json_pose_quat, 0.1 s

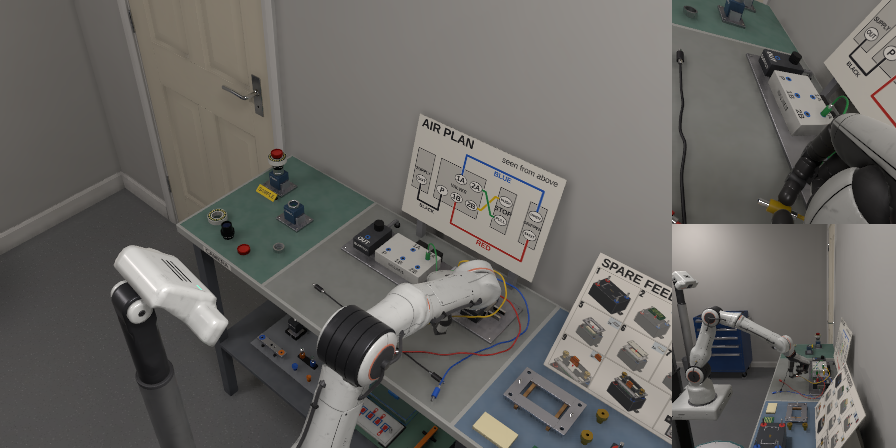R 630 127 53, -8 3 -100, 69 72 -3, 0, tips 24 51 154, 26 78 156, 10 62 90, -14 58 81, -31 59 73. Base. Camera -298 -419 1307, 55 51 -66, 67 -74 -1
{"arm": {"position": [0.630, 0.127, 0.053], "rotation": [0.041, -0.373, -0.927, 0.002], "gripper": 0.000, "thumb": [0.024, 0.051, 0.154], "index": [0.026, 0.078, 0.156], "middle": [0.010, 0.062, 0.090], "ring": [-0.014, 0.058, 0.081], "little": [-0.031, 0.059, 0.073]}, "base": [0.000, 0.000, 0.000]}

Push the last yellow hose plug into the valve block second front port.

{"arm": {"position": [0.638, 0.137, 0.078], "rotation": [-0.033, -0.387, -0.920, 0.044], "gripper": 0.001, "thumb": [0.026, 0.063, 0.149], "index": [0.028, 0.067, 0.151], "middle": [0.010, 0.064, 0.089], "ring": [-0.014, 0.060, 0.079], "little": [-0.030, 0.059, 0.073]}}
